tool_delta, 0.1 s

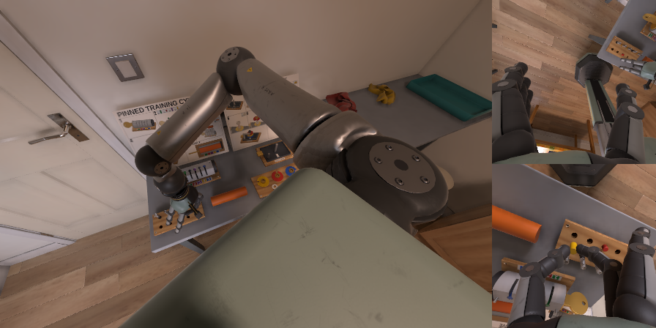R -202 619 213, 1 100 0, -66 0 -75, 7, tips 0 -14 144, 23 89 140, 0 10 146, -23 94 136. L -504 263 16, 0 100 0, 75 0 66, 126, tips 0 76 145, 23 -74 147, 0 -74 147, -23 -74 147. Base. Head -41 56. Camera 692, 0 83 56, 100 0 0

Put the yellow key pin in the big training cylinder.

R482480469500500497493t500509496i500500500m500486494r500493505 L500500500500500500500
